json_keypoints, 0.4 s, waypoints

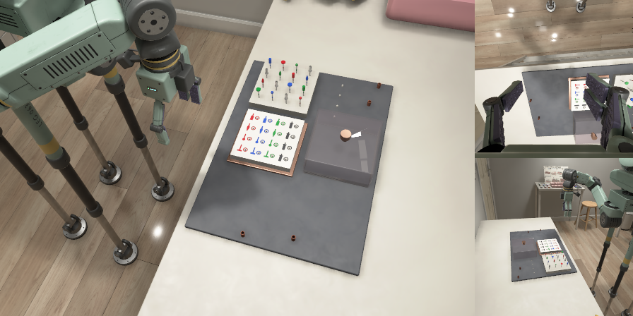R 510 -110 988, 0 0 -100, -1 100 0, 96. Base. Camera 856 -524 1628, -27 48 -83, 92 40 -6
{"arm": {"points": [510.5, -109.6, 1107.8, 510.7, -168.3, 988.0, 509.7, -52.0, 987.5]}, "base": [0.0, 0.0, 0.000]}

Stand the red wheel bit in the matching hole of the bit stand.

{"arm": {"points": [534.6, -11.9, 1084.0, 535.9, -40.3, 963.8, 533.7, 17.6, 964.1]}, "base": [-0.1, -0.2, 0.000]}
